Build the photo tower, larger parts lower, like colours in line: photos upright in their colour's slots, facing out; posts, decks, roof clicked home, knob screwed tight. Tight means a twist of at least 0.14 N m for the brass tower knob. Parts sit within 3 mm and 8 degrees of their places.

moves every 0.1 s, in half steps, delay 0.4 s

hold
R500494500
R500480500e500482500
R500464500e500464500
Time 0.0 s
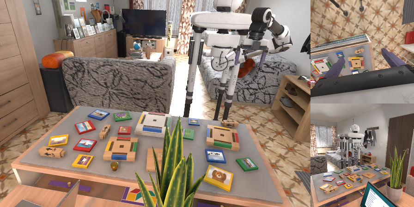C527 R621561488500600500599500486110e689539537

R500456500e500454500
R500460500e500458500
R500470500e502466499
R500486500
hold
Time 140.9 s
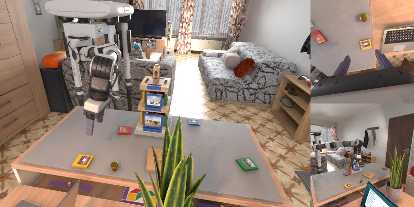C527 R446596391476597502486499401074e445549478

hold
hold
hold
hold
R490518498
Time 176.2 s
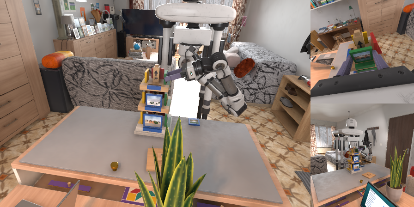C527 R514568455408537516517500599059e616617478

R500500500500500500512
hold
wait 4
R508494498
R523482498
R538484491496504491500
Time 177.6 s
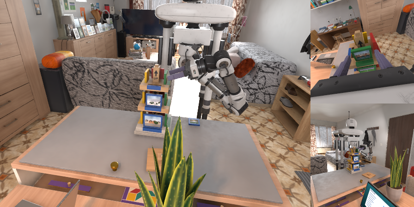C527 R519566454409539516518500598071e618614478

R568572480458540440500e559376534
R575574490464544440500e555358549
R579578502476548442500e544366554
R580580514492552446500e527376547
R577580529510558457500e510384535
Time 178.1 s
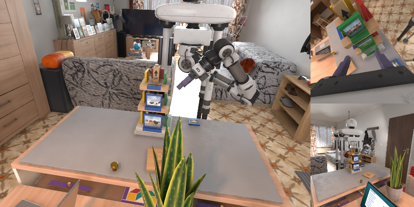C527 R533579446441580512545521587074e626593472

R566574544530560470500e498406514
R549564554547558486500e486432489
R529556559558556501500e480456468
R512546561566552512500e473472449
R498540559568548520500e465490433
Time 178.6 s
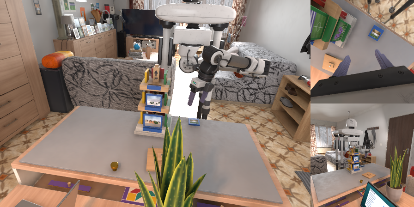C527 R553599448489598514585502553074e636560484

R491538549561538521500e463506429
R488538535553526517500e461512430
R492536520536516509500e469510446
R497534508e484510472
R499526503
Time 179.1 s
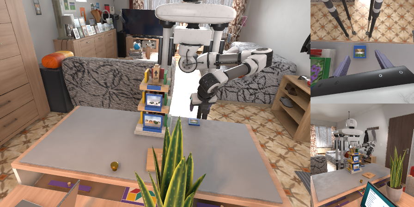C527 R560613462506579561599490503074e630549475

hold
hold
hold
R497514499
R497530499
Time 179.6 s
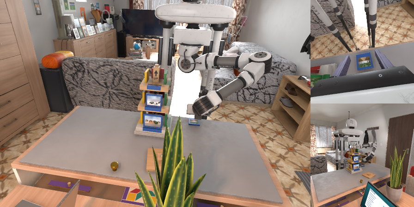C527 R558622467510560579599499488074e624553464

R497542499
R499544498
R500540500
R500532500498500501500
R498522501
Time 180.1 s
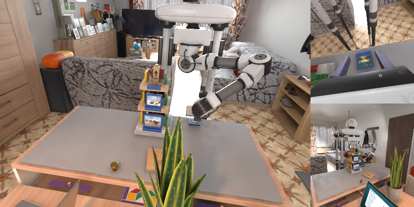C527 R558625467510561579599499488074e624555463

R500514500500500500460
R500506500500500500460
R500502500500500500460
hold
R500500500500500500460
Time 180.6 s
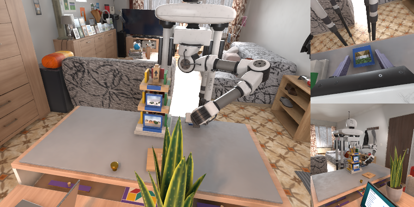C527 R558635467509561579599500488074e623561462

R500500500500500500460
R500496500500500500490
R500482500500500500490
R501466497499496498490
R504460485498484481500
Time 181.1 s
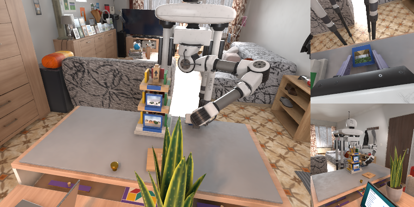C527 R558636467510561579599500488059e623562462

R505460469496472464500e483442488
R502462445488460452500e474430484
R498460428480454450500e469422486
R495456420474450451500e468420493
R490452420471448454500e476436501
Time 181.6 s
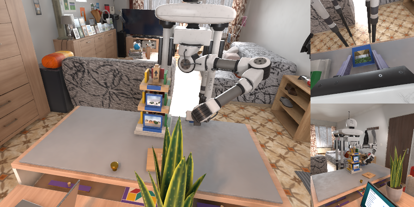C527 R558630466509561579600495493058e623557462

R483448424470446457500e494470505
R478446426472444460500e498484505
R473444431474442464500e497486504
R468442438474440466500e495484503
R462438445475438468500e495492498
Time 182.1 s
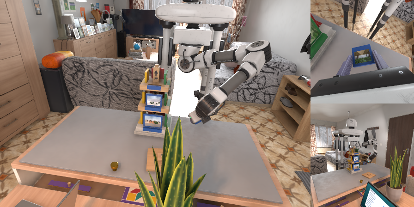C527 R557619448506572569582457537058e616538460

R460436450479438470500e491490495
R456434459482438473500e488492490
R452434465485436474500e485494487
R449434473487436473500e481492483
R448434481490436474500e473484482
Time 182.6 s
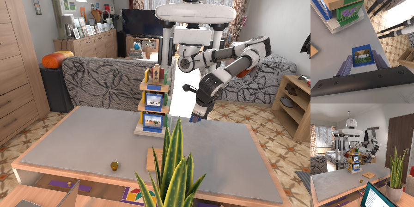C527 R549603431500586551535452581058e615535460

R446432489495438476500e468478480
R443434497499438476500e463480478
R442436504501438475500e457478476
R440438514505440473500e456484473
R440438523508440471500e454490469
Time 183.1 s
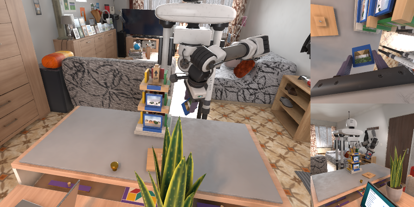C527 R536586423496592538474462589058e610532457

R439442530510442471500e449492469
R438448537513444467500e445484473
R438454546515448466500e442486473
R438462559519456466500e440496469
R441472566523464469500e443502470
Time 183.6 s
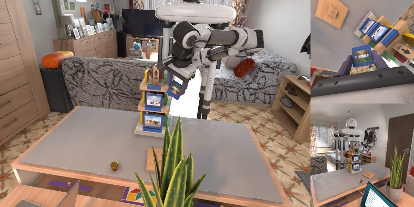C527 R521569425497592538424473560058e599527450

R453498559524480475500
R470524543522492485500
R486534522
R497530508504500498500
R500518500
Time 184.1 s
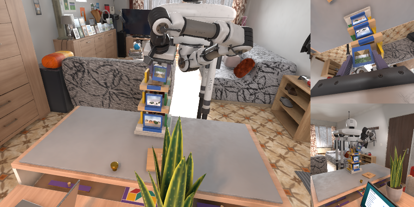C527 R505558439506585552402494520058e584525443

hold
hold
hold
R503502501503500501500
hold
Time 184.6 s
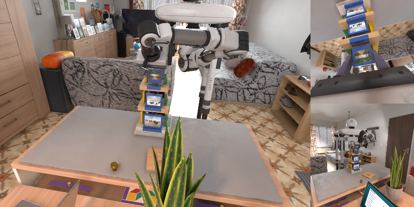C527 R501564445510579560401500516058e580528440

R503506501
R500508500
R500512500
R500512500
R500514500
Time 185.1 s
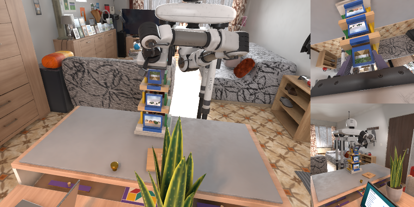C527 R501564445509579561401499516058e580528440

R500514500
R500512500
R500510500
hold
hold
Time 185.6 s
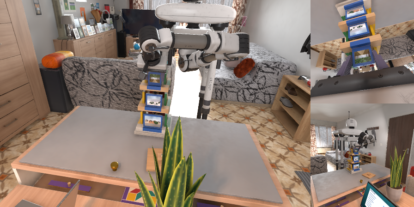C527 R501567445510579561401500516058e581530439

hold
hold
hold
R500502500
hold
hold
R500502500500500500512
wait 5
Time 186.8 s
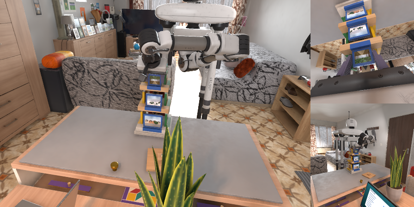C527 R501569445510579561401500516058e581531439

R499494494
R497482479
R496488460492500502500
R500512440478498504500
R509550427463496507479
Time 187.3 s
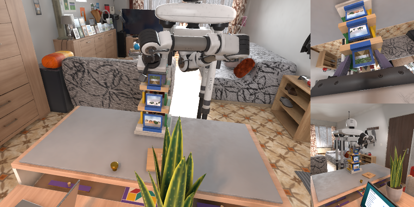C527 R501569445510579561401500516070e581531439

R517582421453492508500
R522602418448492507500
R523604415445492507500e547538506
R522600412447490506500e544546503
R522594407446488504500e537532507
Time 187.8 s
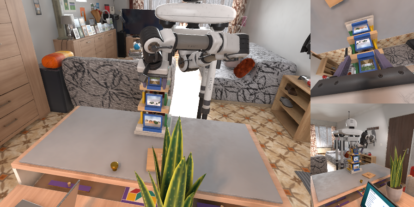C527 R502574431505589545401499514068e581530439

R523590406447490501500
R522588412449490500500
R517584430458492500500
R510576457473496500500
R506562479487498500500
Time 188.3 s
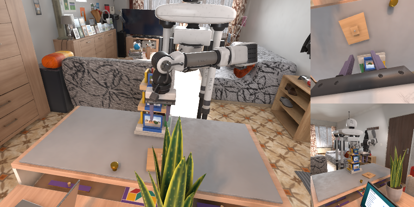C527 R508600408499600500400499506049e592538441

R501544493
R500526500498500501500
R498512501
hold
hold
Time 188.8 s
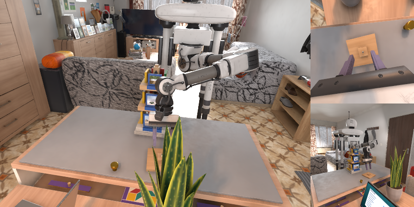C527 R511619394500597475400500501049e594543440

hold
R502512499
R502526499
R500538500
R500542500
R500538500497500499500
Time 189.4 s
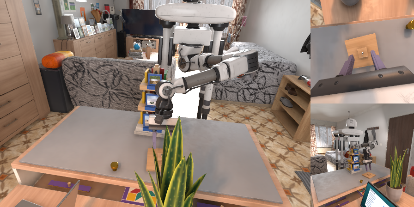C527 R511622394499597474400499501049e594545440

R500530500
R501520502500500500500
R501514502500500500460
R500506500500500500460
R500502500500500500460
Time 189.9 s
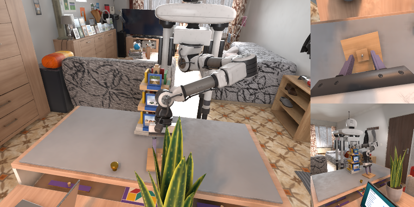C527 R511631394500596473400500501049e593549438

hold
R500500500500500500460
hold
R500496500
R500482500
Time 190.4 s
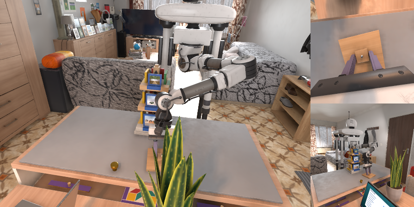C527 R511634394500596474400500501036e593551438

R500460500
R502432504500510500500
R502410508500520500500
R503390512499532498500
R505378515497542499500
R505374520497546499500e533468535
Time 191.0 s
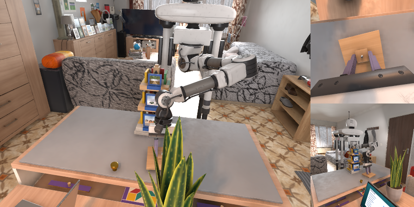C527 R511630394500596473400500501035e593549438

R505374524497548499500e535500525
R505376529498548496500e526498521
R503378534498550496500
R500378542498550496500
R498382550501552497500
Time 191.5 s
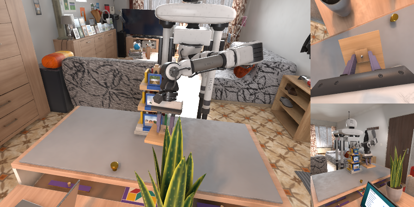C527 R512602398492596473405501531035e601537446

R494388561501554497500
R492396571503554496500
R489404583503556496500
R483414593505556497500
R479428604506556499500e480496485
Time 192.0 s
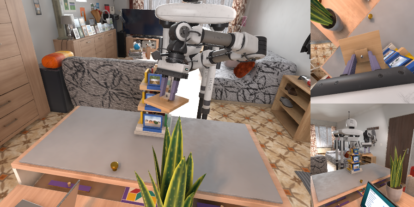C527 R512570409483596477429504570035e606533452

R475444612507556501500
R471466619507556501500
R468486618507554501500
R475512590504544503500e486508485
R483532557501532502500e497514490
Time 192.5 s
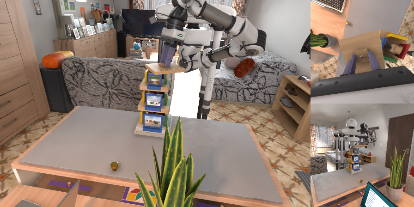C527 R509546431477597490471503596035e603529453

R493538526501518502500e503518492
R495532509
R498520501
hold
hold
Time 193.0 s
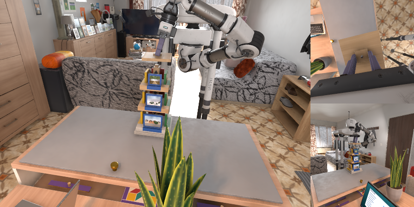C527 R504544456474597503513500599035e599530449

hold
R501500497
R502502495
R503504496
R502506499
R500508500
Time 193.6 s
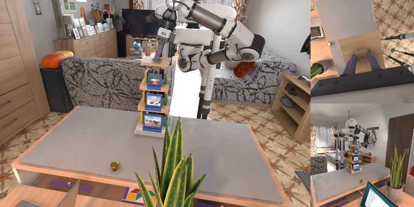C527 R503549457474596505516500599035e600532448

R500510500
R500510500
R500512500
R500516500
R500516500
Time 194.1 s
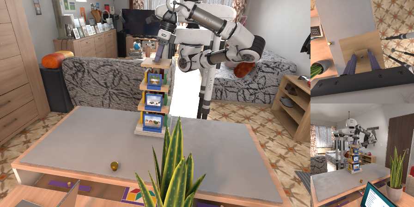C527 R503550457474596505516500599035e600533448

R500514500
R500516500
hold
hold
hold
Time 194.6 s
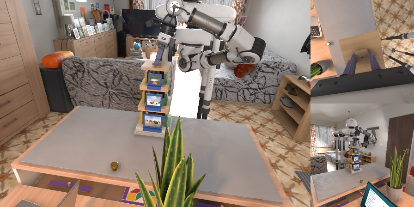C527 R504553457474596505516500599035e601535448

R500506500
R500496500500500500500
R500494500
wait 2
R500494500500500500517
hold
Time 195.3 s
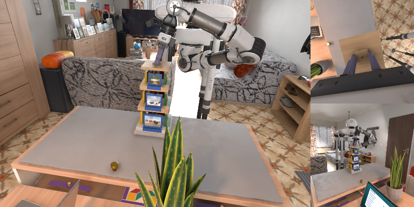C527 R504553457473596504516500599035e601535448

hold
hold
hold
hold
R500492500
